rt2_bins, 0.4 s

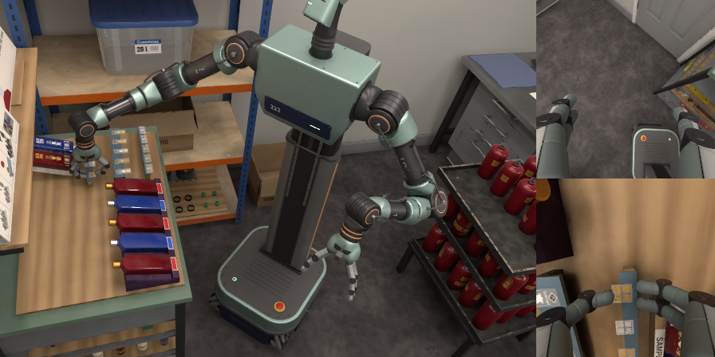R 420 -607 44, 1 0 -100, 74 -67 1, 26, tips 0 -22 129, 12 21 130, -12 21 130. L 421 310 212, 43 0 -90, 0 -100 0, 126, tips 0 75 145, 12 -74 147, -12 -74 147. Base. Camera 1209 422 1331, -65 -29 -71, -52 85 13

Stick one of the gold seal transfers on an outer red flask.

0 129 127 128 128 128 128 208 128 129 128 128 127 128 128 127 128 128 128 128 128 128 128 0 128 128 128 128 128 128 128 128 128 128 128 128
